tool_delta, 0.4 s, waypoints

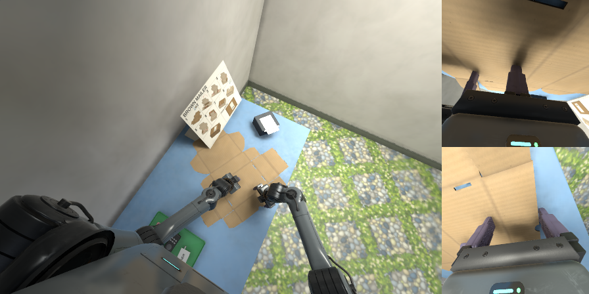R 222 957 81, -9 100 1, 51 5 -86, 94. L 93 953 171, 45 83 32, -58 -1 82, 0. Base. Camera 1773, 0 93 36, 100 0 0

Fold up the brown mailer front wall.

R498496497502484496499 L515497509501503500501
